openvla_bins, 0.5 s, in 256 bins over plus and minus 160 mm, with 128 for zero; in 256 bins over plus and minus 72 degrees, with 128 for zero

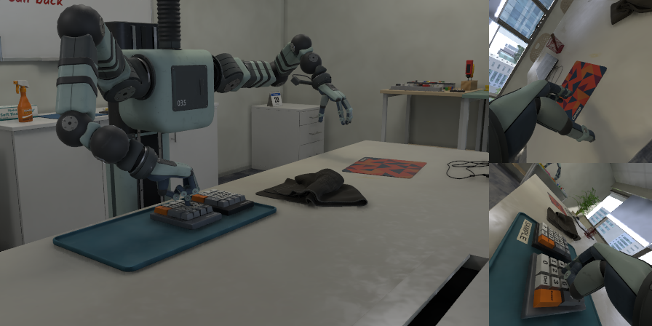R -119 80 1065, 28 89 37, 88 -39 27, 0, tips 18 37 67, 14 42 105, 5 36 62, -8 34 55. L 277 -134 1638, 1 98 20, -73 -13 67, 77, tips 12 6 104, 17 -82 106, 4 -85 105, -11 -85 102. Base. Camera 334, -1 -98 -20

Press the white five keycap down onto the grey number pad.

139 111 135 128 128 128 0 128 128 128 128 128 128 128 128 128 128 128 128 128 128 127 128 128 128 243 128 128 128 128 128 128 128 128 128 128 128 128 128 128 128
